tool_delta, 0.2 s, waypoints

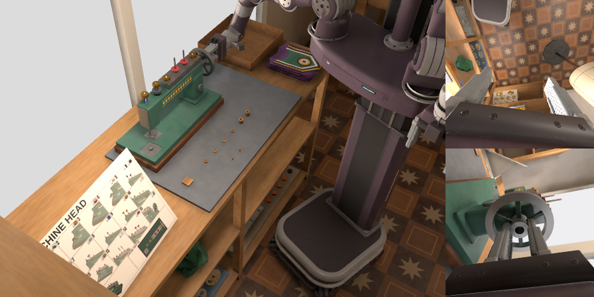R -80 1046 1436, -56 0 -83, 0 -100 0, 29. L 484 798 720, 0 100 0, 60 0 -80, 94. Base. Camera 1230, -1 73 68, 100 1 0

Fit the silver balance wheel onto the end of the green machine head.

R500502506499500500490 L500501500500500500500 B500500500
